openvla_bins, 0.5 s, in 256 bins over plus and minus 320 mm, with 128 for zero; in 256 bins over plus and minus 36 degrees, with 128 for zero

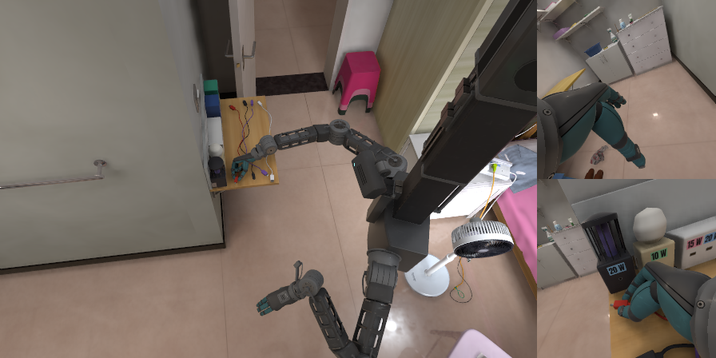R -154 -9 1773, -27 93 24, -93 -31 17, 4, tips 15 32 124, 16 58 126, 6 44 68, -10 41 60. L 16 468 1412, -17 44 88, 89 -32 33, 96, tips 15 12 123, 21 -106 124, 4 -106 125, -13 -107 122. Base. Camera 2357, 1 -50 -87

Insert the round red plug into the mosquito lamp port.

136 124 124 126 161 187 0 128 128 128 128 128 128 128 128 128 128 128 128 128 128 128 128 128 128 255 128 128 128 128 128 128 128 128 128 128 128 128 128 128 128
